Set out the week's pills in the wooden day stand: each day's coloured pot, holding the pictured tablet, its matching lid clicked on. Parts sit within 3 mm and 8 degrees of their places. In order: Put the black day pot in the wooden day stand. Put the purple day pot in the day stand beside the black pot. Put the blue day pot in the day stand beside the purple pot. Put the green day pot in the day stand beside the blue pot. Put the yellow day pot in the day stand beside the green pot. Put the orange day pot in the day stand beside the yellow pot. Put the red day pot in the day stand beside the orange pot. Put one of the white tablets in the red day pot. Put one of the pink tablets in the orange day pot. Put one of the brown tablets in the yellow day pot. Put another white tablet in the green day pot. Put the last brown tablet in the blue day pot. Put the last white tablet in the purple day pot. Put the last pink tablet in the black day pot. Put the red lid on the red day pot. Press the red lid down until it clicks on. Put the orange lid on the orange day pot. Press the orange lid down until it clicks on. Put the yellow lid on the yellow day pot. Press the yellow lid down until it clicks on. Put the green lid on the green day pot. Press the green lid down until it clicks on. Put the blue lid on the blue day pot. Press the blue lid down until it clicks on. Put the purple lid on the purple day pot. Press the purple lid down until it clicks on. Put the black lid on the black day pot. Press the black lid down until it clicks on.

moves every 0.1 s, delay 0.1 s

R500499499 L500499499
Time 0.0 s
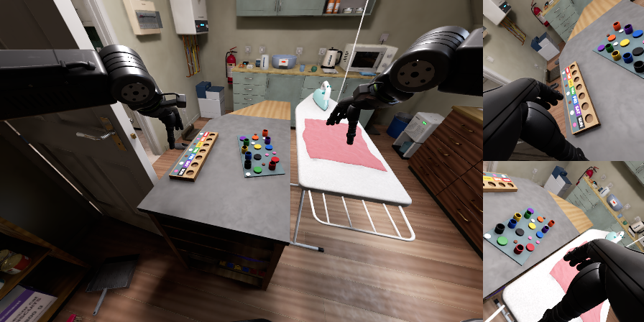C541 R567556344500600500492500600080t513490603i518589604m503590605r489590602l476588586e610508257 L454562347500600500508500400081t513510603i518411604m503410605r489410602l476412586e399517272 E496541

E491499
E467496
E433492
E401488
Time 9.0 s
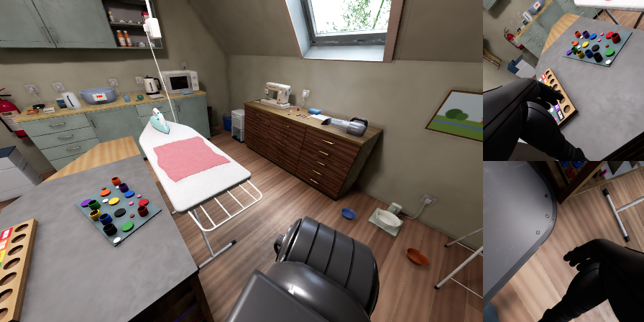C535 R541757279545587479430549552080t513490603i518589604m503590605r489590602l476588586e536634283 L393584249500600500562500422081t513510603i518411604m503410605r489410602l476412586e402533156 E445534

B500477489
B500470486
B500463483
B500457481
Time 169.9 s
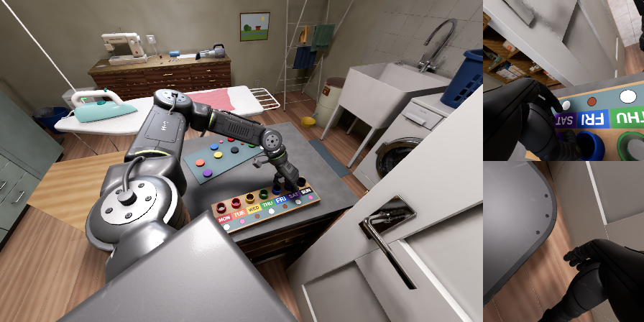C547 R543752178469587461566549557080t513490603i518589604m503590605r489590602l476588586e547629182 L543626333500600500420500560016t515481591i514440591m505464562r492466555l482467549e457557346 E548547

L504499499
hold
hold
hold
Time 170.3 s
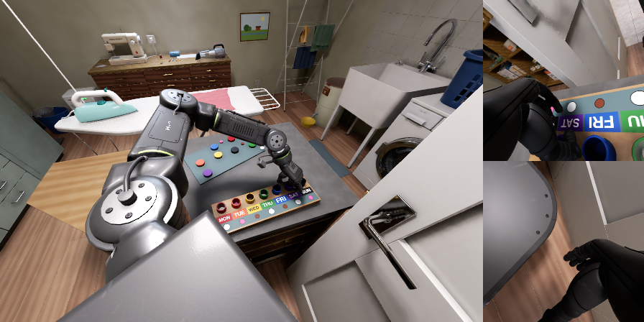C547 R543752178469587461567549557080t513490603i518589604m503590605r489590602l476588586e547629182 L544626333500600500420500560016t515481591i514440591m505464562r492466555l482467550e458557346 E548547

L497496499501500501500t499503500i499497500
L494494500t499508500i499492500
L488494501501500502500t499512503i499487504
L482496502501500502500t499515509i499484511
L479498502502500502500t499515512i499483512
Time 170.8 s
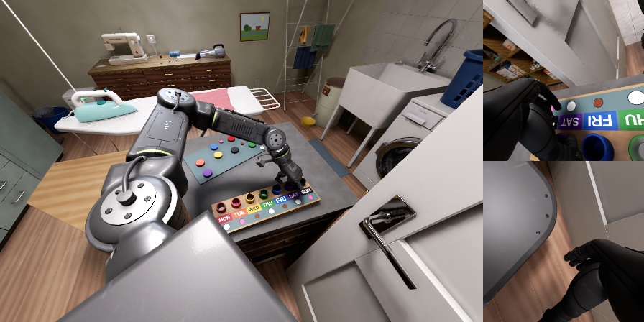C547 R543752178469587461566549557080t513490603i518589604m503590605r489590602l476588586e547629182 L540625333498600501420498560035t513493595i513427597m505464562r492466555l482467550e455556346 E548547

L478499503502500502500t500514510i500488508
L478499503502500502500t500508505
L477499503501500503500
L477499503501500503500t499501500
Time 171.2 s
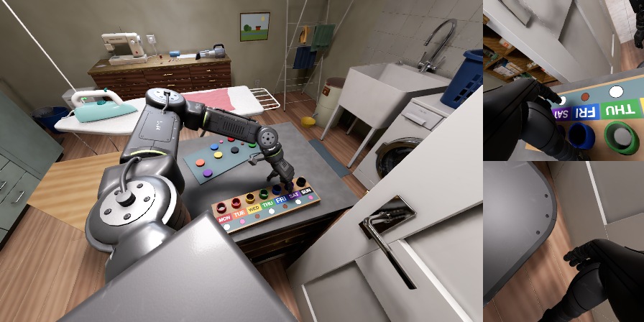C547 R543752178469587461567549557080t513490603i518589604m503590605r489590602l476588586e547629182 L534625334496600503420495560055t513506605i512414605m505464562r492466555l482467550e448555344 E548547

L477499503502500502500
L478499503502500502500t500501500
L478499503502500502500
L478500503501500503500
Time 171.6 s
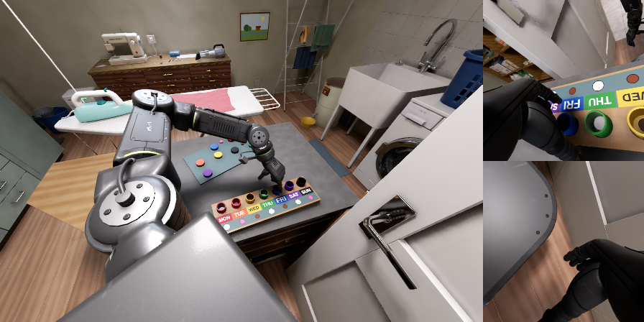C547 R543752178469587461567549557080t513490603i518589604m503590605r489590602l476588586e547629182 L526625336494600505420492559055t513507604i512415605m505464562r492466555l482467550e441555342 E548547

L478500502501500503500
L478501502501500502500
L478502502502500502500
L482504502502500502500
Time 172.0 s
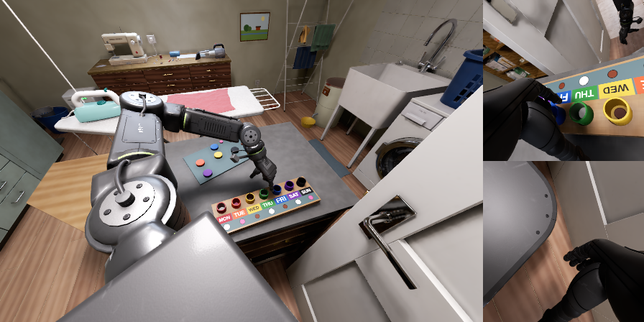C547 R543752178469587461567549557080t513490603i518589604m503590605r489590602l476588586e547629182 L517625337491599507420489559055t513507604i512415605m505464562r492466555l482467550e435555339 E548547

L487506501502500502500
L493513500
L497518500
L499520500
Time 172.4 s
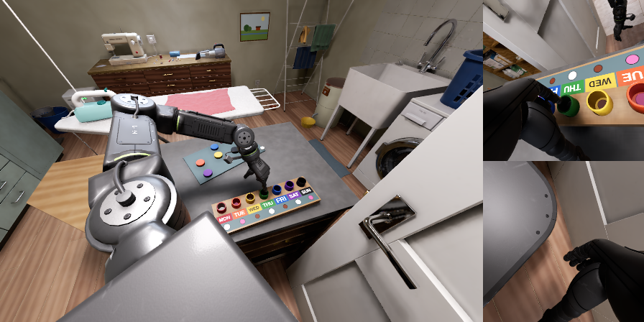C547 R543752178469587461567549557080t513490603i518589604m503590605r489590602l476588586e547629182 L514629338489599508420486559055t513507604i512415605m505464562r492466555l482467550e434556338 E548547

L499518499
L500513499
L500509499
L500504499
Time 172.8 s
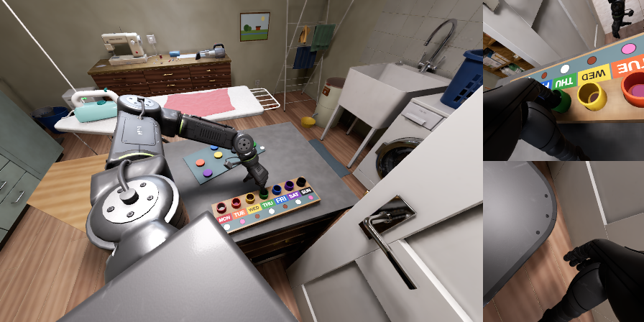C547 R543752178469587461567549557080t513490603i518589604m503590605r489590602l476588586e547629182 L513634338489599508420486559055t513507604i512415605m505464562r492466555l482467550e435557339 E548547

hold
L499500500
hold
L499497500
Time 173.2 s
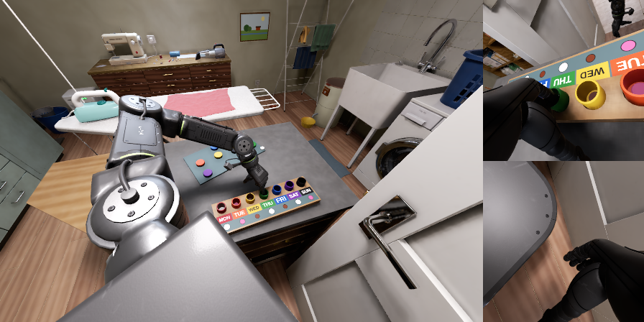C547 R543752178469587461567549557080t513490603i518589604m503590605r489590602l476588586e547629182 L513635338489599508420486559056t513507604i512414605m505464562r492466555l482467550e435557339 E548547

L499493499
L500487499
L500482499
L500478499
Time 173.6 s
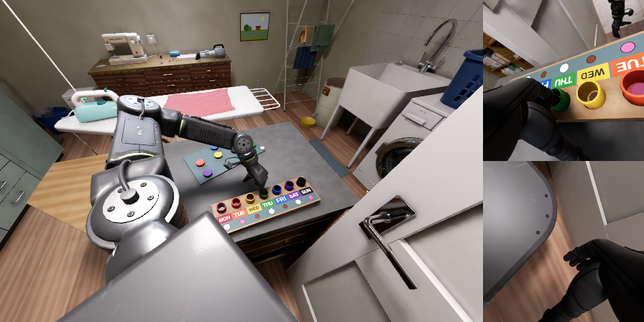C547 R543752178469587461567549557080t513490603i518589604m503590605r489590602l476588586e547629182 L513632338489599508420486559055t513507604i512415605m505464562r492466555l482467550e434557339 E548547

L501477499
L505483500499499499500
L511490501498497497500
L521495501497493496500e513497507
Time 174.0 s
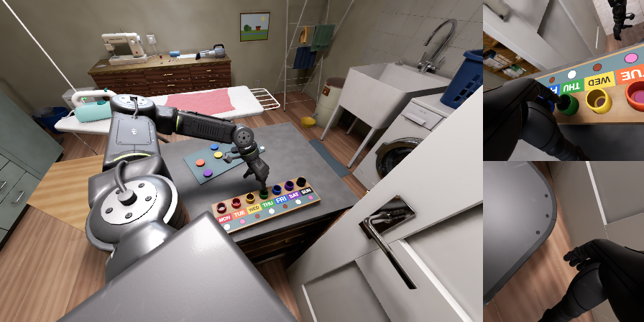C547 R543752178469587461567549557080t513490603i518589604m503590605r489590602l476588586e547629182 L514626339490599508420487558055t513507604i512415605m505464562r492466555l482467550e433556338 E548547

Re502500499 L532497502497489496500
L543498503497485495500
L549499504497482495500
L548499503497482494500
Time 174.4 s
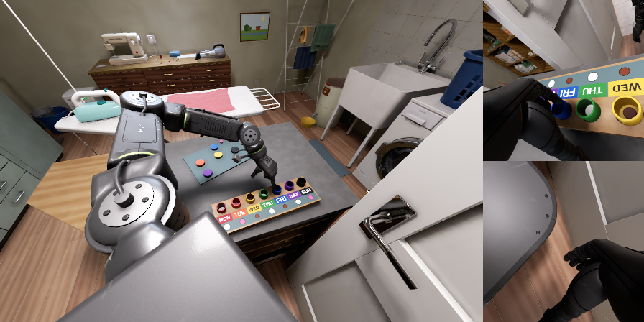C547 R543752178469587461567549557080t513490603i518589604m503590605r489590602l476588586e547629182 L526625340494600503412493547055t513507604i512415605m505464562r492466555l482467550e442555342 E548547

L544499503498484494500
L533499501499488495500
L523499500500492497500e518497505
L512499500
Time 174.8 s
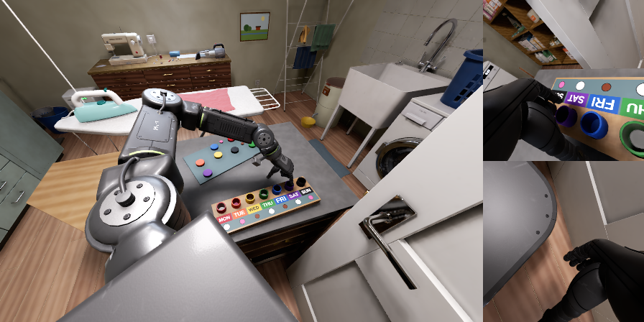C547 R543752178469587461567549557080t513490603i518589604m503590605r489590602l476588586e547629182 L540625341499600500405499531055t513507604i513415605m505464562r492466555l482467550e451555345 E548547

hold
hold
hold
L497499503500498500500t500497500i500503500
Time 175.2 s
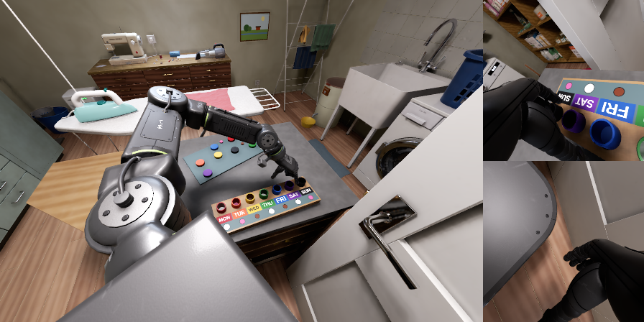C547 R543752178469587461567549557080t513490603i518589604m503590605r489590602l476588586e547629182 L542625341500600500404500529055t513507604i513415605m505464562r492466555l482467550e452554345 E548547

L494499508500496500500t500493498i500508496
L490499517500493500500t500490493i500512490
L486500524500489500500t500488487i500511486
L481500531500484500500t500490488i501509490
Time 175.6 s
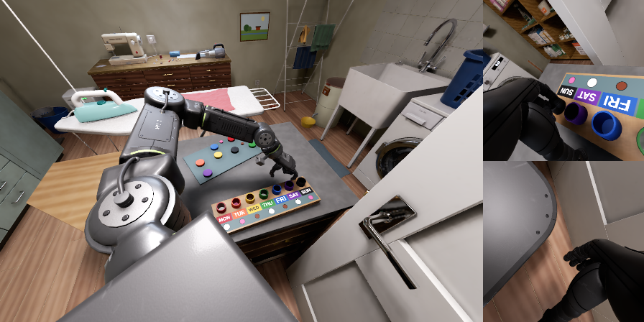C547 R543752178469587461566549557080t513490603i518589604m503590605r489590602l476588586e547629182 L539625346500600500402500521037t513495598i513429596m505464562r492466555l482467550e449555344 E548547

L479499536501480500500t500489492i501510495
L478499537501478500500t500490497i501510499
L478499537500477500500i501505500
L479499535500477500500t501497500i501504500
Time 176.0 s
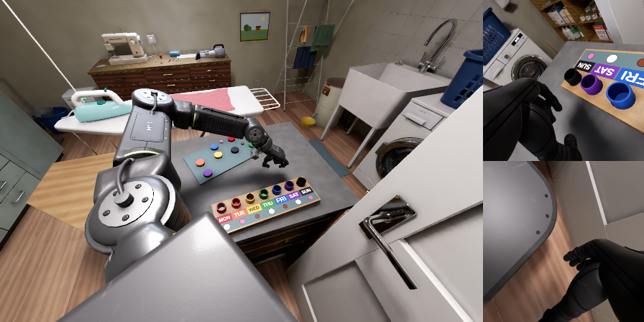C547 R543752178469587461567549557080t513490603i518589604m503590605r489590602l476588586e547629182 L532625359500600500400500496019t513483591i514440591m505464562r492466555l482467550e442555342 E548547

L480499533500476500500i500502500
L481499532501476500500
L482499532501477500500t500498500
L482499531501477500500t500499499i501502499
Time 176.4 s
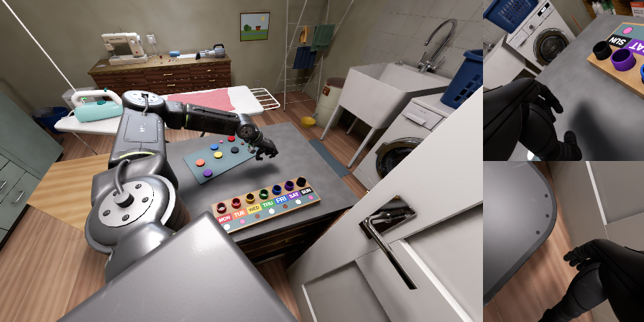C547 R543752178469587461567549557080t513490603i518589604m503590605r489590602l476588586e547629182 L525625371500600500405500468017t514482591i514441591m505464562r492466555l482467550e438555340 E548547

L482499530500477500500t500497499i501504499m500500498r500500498l501500498e496497498
L482498530500476500500t500499500i500501500m499500500r499500500l501500500
L482498530501476500500t500499500i499498501m500500501l500500501
L482499531501476501500m500500501r500500501
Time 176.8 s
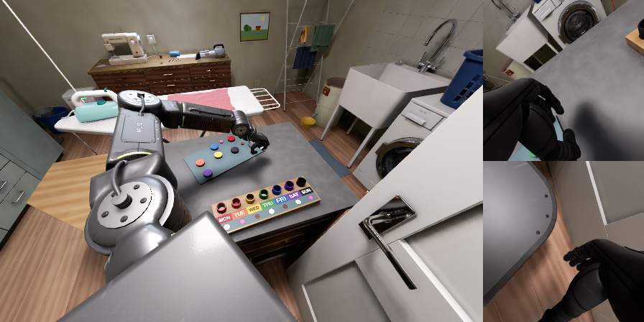C547 R543752178469587461566549557080t513490603i518589604m503590605r489590602l476588586e547629182 L519625382501600500418500442014t514480590i514443591m505464562r491466555l482467549e436554340 E548547

L481499531501477501500
L481499532500477500500
L481499532501477500500
L481500533501476500500
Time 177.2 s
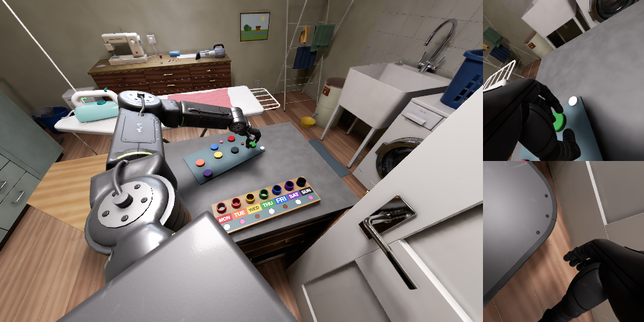C547 R543752178469587461567549557080t513490603i518589604m503590605r489590602l476588586e547629182 L513625394500600500438500422015t514480590i514441592m505464562r492466555l482467550e437555340 E548547

L480502534501476501500
L479505535500477500500
L479510535500478500500
L481515531501480500500e518503508
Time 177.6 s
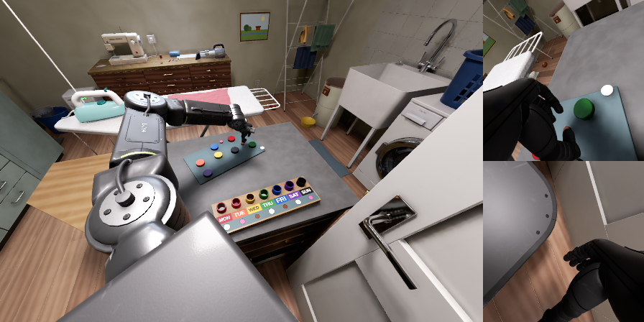C547 R543752178469587461567549557080t513490603i518589604m503590605r489590602l476588586e547629182 L505627406500600499462499407015t514480590i514441592m505464562r492466555l482467550e441556342 E548547

L485519525501483501500
L491518516501488501500
L495515508501492500500
hold
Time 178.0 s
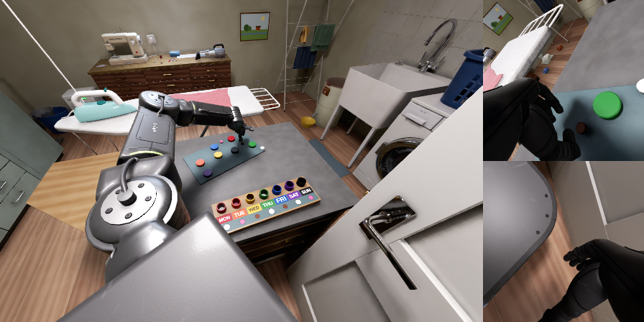C547 R543752178469587461567549557080t513490603i518589604m503590605r489590602l476588586e547629182 L501634413500600500478500402015t514480590i514441592m505464562r492466555l482467550e446557343 E548547

L499503500
hold
hold
hold
L502505498
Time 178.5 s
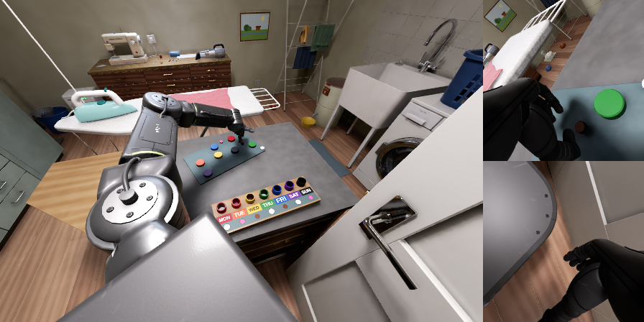C547 R543752178469587461567549557080t513490603i518589604m503590605r489590602l476588586e547629182 L501635414500600500480500402015t514480590i514441592m505464562r492466555l482467550e447558344 E548547

L503512498
L502518498
L501519499
L500516499
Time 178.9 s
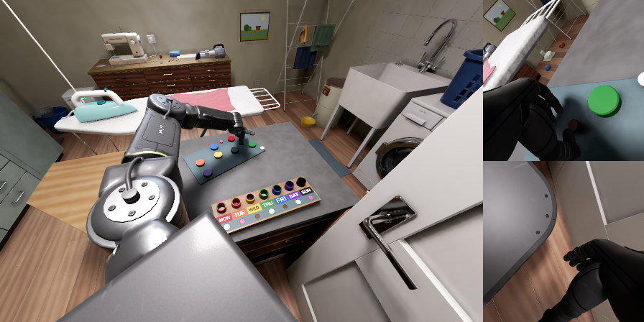C547 R543752178469587461567549557080t513490603i518589604m503590605r489590602l476588586e547629182 L502641414500600500480500402015t514480590i514441592m505464562r492466555l482467550e449560344 E548547

L500512499
L500507499
L500504499t500498500i500503500
Lt501495500i501505500
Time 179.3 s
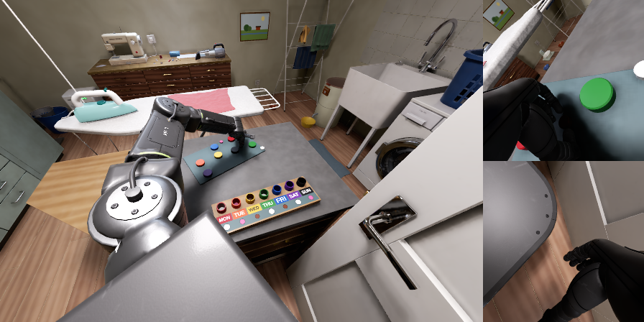C547 R543752178469587461567549557080t513490603i518589604m503590605r489590602l476588586e547629182 L502644414500600500480500402013t514479590i514443592m505464562r492466555l482467550e451562344 E548547

Li501505500
L500500499t500497500i500505500
Lt500498500i500505500
Li501505500
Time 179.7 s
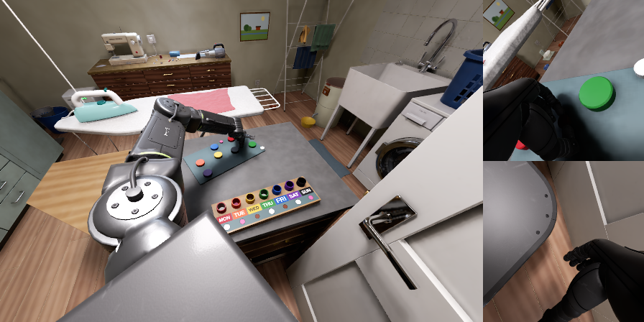C547 R543752178469587461567549557080t513490603i518589604m503590605r489590602l476588586e547629182 L502644414500600500480500402007t515475590i515448592m505464562r492466555l482467550e451562344 E548547

L500499498t500501499i500501499
Lt500499499i500502499m500500498r500500498l500500498
Lm500500497
Lt500496499i500503499r500500497l501500498
